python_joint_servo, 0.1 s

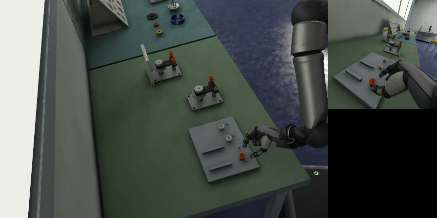R joints 124 -15 58 107 78 83 18, 436 124 52, 58 28 -77, 44 -90 0, 16, tips 13 20 104, 13 59 106, 5 36 62, -8 34 55. Torso joints 669. Base. Camera 516 629 817, 19 -65 -74, -98 -12 -15
arm.servo_j([2.158, -0.269, 1.006, 1.866, 1.359, 1.455, 0.311])
arm.gripper.move(0.016)
arm.move_thumb(0.013, 0.020, 0.104)
arm.move_index(0.013, 0.059, 0.106)
arm.move_middle(0.005, 0.036, 0.062)
arm.move_ring(-0.008, 0.034, 0.055)
torso.move(0.669)
base.move(0.000, 0.000, 0.000)

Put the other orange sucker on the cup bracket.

arm.servo_j([2.137, -0.258, 1.012, 1.863, 1.339, 1.470, 0.307])
arm.move_middle(0.005, 0.037, 0.061)
